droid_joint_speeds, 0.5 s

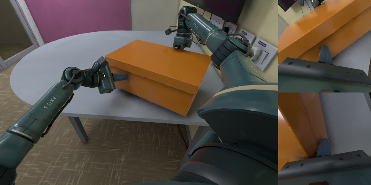R joints 82 64 -62 42 -100 113 -40, 436 -599 115, -12 20 -97, 30 -93 -23, 0. L joints 66 -18 -61 46 -81 46 -93, 496 -312 115, -3 -93 -36, -78 25 -57, 0. Torso joints 240. Camera 95 -55 437, 58 -49 -65, -64 -76 0

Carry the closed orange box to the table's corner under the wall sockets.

[0.07, 0.04, -0.05, -0.18, -0.10, 0.03, -0.40, 1.00, 0.05, 0.07, -0.44, 0.44, -0.27, -0.48, 0.75, 1.00, -0.001]
